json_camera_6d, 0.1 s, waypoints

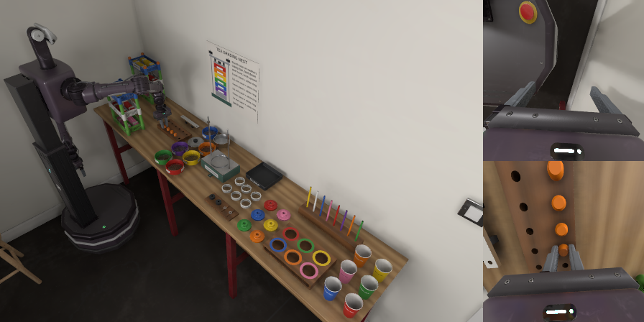R -515 -238 2215, 1 75 66, -73 45 -51, 20. L -1223 80 2504, 0 75 66, -78 -41 48, 110. Base. Camera 2101, 0 -75 -66
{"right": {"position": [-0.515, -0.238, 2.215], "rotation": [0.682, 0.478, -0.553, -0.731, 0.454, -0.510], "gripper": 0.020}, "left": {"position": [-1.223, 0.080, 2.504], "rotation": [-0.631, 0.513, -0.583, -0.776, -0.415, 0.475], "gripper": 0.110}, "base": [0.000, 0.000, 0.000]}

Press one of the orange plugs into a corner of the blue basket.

{"right": {"position": [-0.515, -0.239, 2.215], "rotation": [0.682, 0.479, -0.552, -0.731, 0.455, -0.508], "gripper": 0.000}, "left": {"position": [-1.224, 0.080, 2.505], "rotation": [-0.630, 0.514, -0.582, -0.776, -0.414, 0.475], "gripper": 0.110}, "base": [0.000, 0.000, 0.000]}
